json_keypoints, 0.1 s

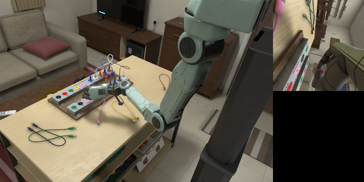R 698 -68 116, 89 -17 -42, 23 97 11, 0, tips 23 41 129, 25 66 131, 8 54 76, -14 52 67. Base. Camera -118 680 931, 43 -69 -58, -81 -58 9
{"arm": {"points": [591.1, -47.8, 167.3, 695.6, -77.5, 115.3, 700.3, -58.2, 117.4], "thumb": [23.0, 41.3, 128.8], "index": [24.6, 66.5, 130.7], "middle": [8.4, 53.9, 75.7], "ring": [-14.2, 52.1, 67.4]}, "base": [0.0, 0.0, 0.000]}

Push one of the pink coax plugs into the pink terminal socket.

{"arm": {"points": [598.7, -48.5, 153.2, 702.6, -78.5, 100.3, 707.1, -59.1, 101.9], "thumb": [23.6, 46.9, 126.1], "index": [26.1, 61.2, 127.6], "middle": [8.4, 53.9, 75.6], "ring": [-14.2, 52.2, 67.5]}, "base": [-0.1, 0.0, 0.000]}
